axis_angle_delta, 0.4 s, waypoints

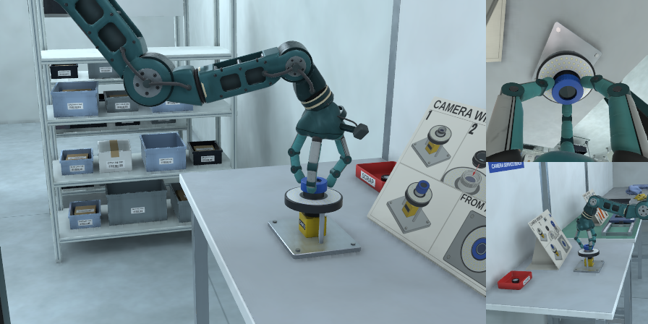R 584 -65 123, -8 0 -100, -99 -8 8, 49, tips 0 -32 152, 29 17 153, -29 17 152. Base. Camera 264 -1088 481, 16 94 -29, 99 -17 0

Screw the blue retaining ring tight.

position: -0.1 0.0 1.7; rotation: -0.16 0.07 -0.99 0.5; gripper: 7.0; thumb: 0.0 -1.3 0.0; index: 1.1 0.6 -0.1; middle: -1.1 0.7 0.0
base: 0.0 0.0 0.0
